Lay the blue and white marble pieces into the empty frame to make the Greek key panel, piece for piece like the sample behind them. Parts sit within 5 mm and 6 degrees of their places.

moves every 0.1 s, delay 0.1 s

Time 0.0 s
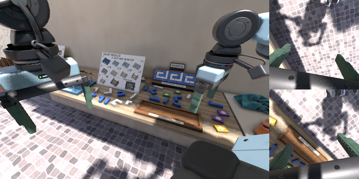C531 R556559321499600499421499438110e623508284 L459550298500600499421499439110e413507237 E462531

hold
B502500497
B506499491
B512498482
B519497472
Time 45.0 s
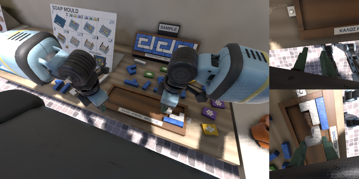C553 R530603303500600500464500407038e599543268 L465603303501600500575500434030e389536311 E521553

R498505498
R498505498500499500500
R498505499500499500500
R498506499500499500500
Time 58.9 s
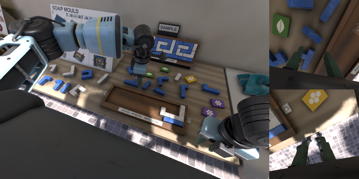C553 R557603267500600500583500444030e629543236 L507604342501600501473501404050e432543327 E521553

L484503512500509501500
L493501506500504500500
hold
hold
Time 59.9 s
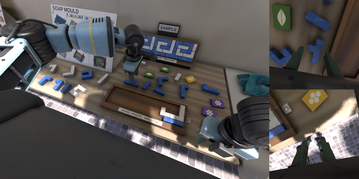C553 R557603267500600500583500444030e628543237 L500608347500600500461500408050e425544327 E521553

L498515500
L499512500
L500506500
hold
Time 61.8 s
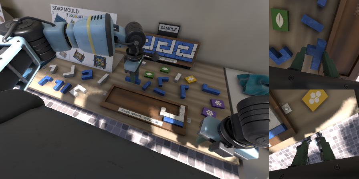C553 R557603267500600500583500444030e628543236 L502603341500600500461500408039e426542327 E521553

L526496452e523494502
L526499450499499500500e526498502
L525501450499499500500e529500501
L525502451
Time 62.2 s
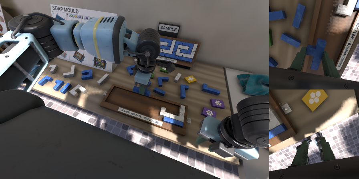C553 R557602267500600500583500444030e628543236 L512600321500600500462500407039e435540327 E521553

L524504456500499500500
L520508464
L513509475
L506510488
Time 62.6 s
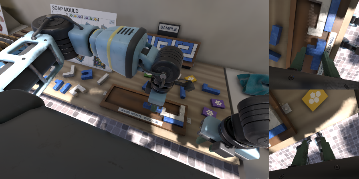C553 R557602267500600500583500444030e628542236 L522602302500600501463500407039e449541326 E521553

L502509496
hold
hold
hold
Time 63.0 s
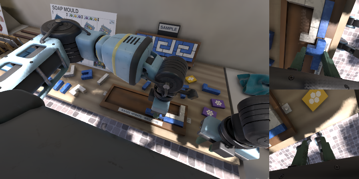C553 R557602267500600500583500444030e628542236 L524605299500600500463500407039e451543326 E521553

hold
L500500501
L500501501
L500504501
L499505500
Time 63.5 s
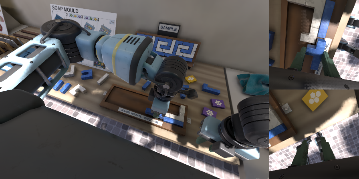C553 R557602267500600500583500444030e628542236 L524606299500600500463500407039e451543326 E521553

L500505500
L501505500
L501506500
L500506500
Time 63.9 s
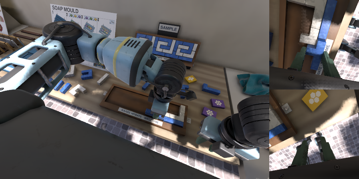C553 R557602267500600500583500444030e628542236 L524608299500600500463500407039e451545326 E521553

L500505500
L500505500
L500505500
L500505500
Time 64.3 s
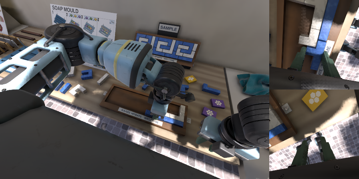C553 R557602267500600500583500444030e628542236 L524611299500600500463500407039e452546326 E521553

L500503500
hold
hold
L500500500500500500510
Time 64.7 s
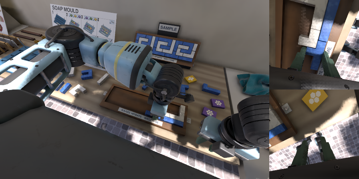C553 R557602267500600500583500444030e628542236 L524612299500600500463500407039e452547326 E521553

L500500500500500500507
hold
hold
L500496500
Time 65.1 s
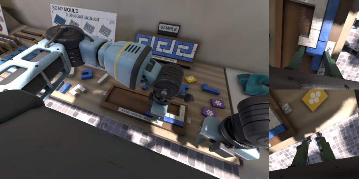C553 R557602267500600500583500444030e628542236 L524612299500600500463500407046e452547326 E521553

L500489500
L492484503500498500500
L478483509500495500500
L462486515500491500504
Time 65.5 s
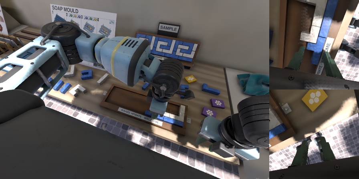C553 R557602267500600500583500444030e628542236 L521607300500600500465500406046e450545326 E521553

L450492520500488500500e446491501
L444496523500486500500
L443499523500485500500
L443501522499483500500
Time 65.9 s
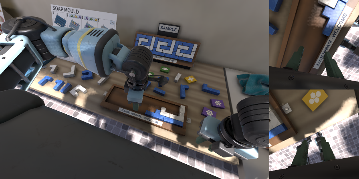C553 R557603267500600500583500444030e629543236 L500604310500600501483501401050e428542327 E521553

L443500522499481500500
L443500522500480501500e442498477
L443500523500480501500e446497473
R500500500 L443500523500479500500e450499469
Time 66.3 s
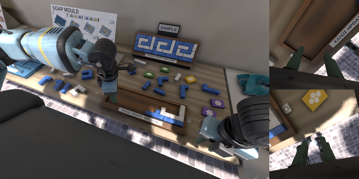C553 R557603267500600500583500444030e629543236 L475604319500600500512500401050e401542319 E521553

L443500523500478500500e453501466
L443500523500478501500e459501466
L443500523500479501500e465502466
L442501523500478501500e468500466
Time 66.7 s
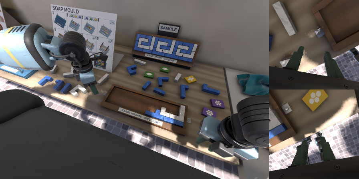C553 R557603267500600500583500444030e628542236 L450604330500600500544500410050e380542305 E521553

L443500523500479500500
L444500522500479500500
L443499523500479501500
L443500523500481501500
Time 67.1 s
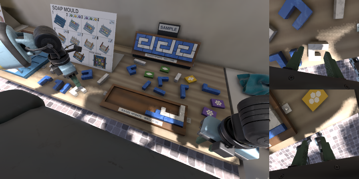C553 R557602267500600500583500444030e628542236 L425604340500600500570499429050e368542291 E521553

L443500522501482500500
L443501522501483500500
L443501523500484501500
L446503522500486501500
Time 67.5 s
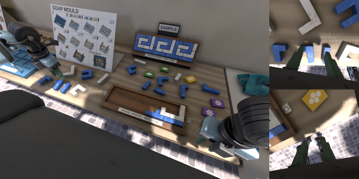C553 R557602267500600500583500444030e628542236 L401604350501600500586499450050e363543283 E521553

L452504520500489501500
L462503515501493500500
L476503510501496500500
L487502505500498501500
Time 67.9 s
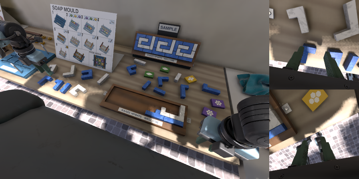C553 R557602267500600500583500444030e628542236 L382605357501600500593499463050e363543282 E521553

L496501503500499501500
hold
hold
hold
L500504496500501500500
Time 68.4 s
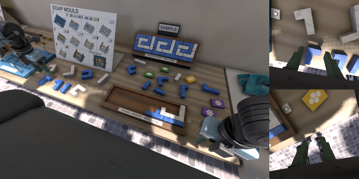C553 R557602267500600500583500444030e628542236 L380606358500600500593500465050e363543283 E521553

L499509493500502500500
L499513492500502500500
L499515494500502500500
L500514497500502500500
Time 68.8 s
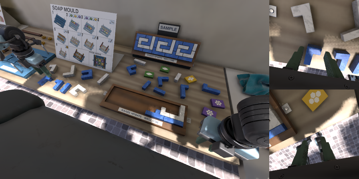C553 R557602267500600500583500444030e628542236 L380609356500600500593500463050e362543281 E521553

L500512499500501500479
L500507500
hold
hold
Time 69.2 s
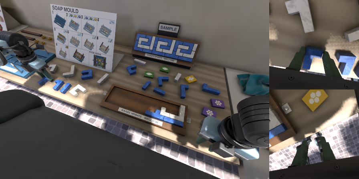C553 R557602267500600500583500444030e628542236 L379614355500600500592500461039e362544281 E521553

L500499500
L500491500
L501482500
L507474498
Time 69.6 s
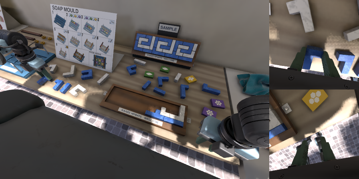C553 R557602267500600500583500444030e628542236 L379612355500600500592500461039e362544281 E521553

L517471496
L534477492
L549485488
L556493485
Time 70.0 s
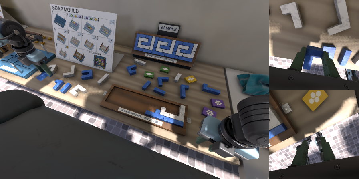C553 R557602267500600500583500444030e628542236 L390601353500600500592500461039e362543280 E521553

L559497485
L560500485e509499518
L559500485e512496523
L560500485500499499500
